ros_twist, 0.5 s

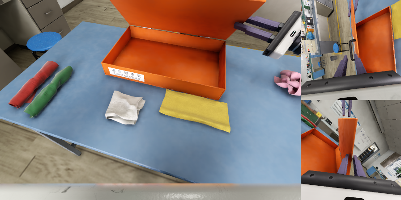R 652 -319 214, 67 74 -1, 59 -53 61, 20. L 650 -40 354, 57 -38 -73, -72 19 -66, 28. Base. Head 0 55. Camera 142 0 460, 57 0 -82, 0 -100 0

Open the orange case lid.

right_twist: {linear: {x: 0.030, y: -0.008, z: 0.015}, angular: {x: 0.14, y: 0.13, z: -0.09}}
right_gripper: {position: 0.024}
left_twist: {linear: {x: -0.065, y: 0.132, z: -0.067}, angular: {x: -0.11, y: 0.16, z: 0.50}}
left_gripper: {position: 0.040}
cmd_vel: {linear: {x: 0.000, y: 0.000}, angular: {z: 0.000}}
head: {pan: 0.00, tilt: 0.00}
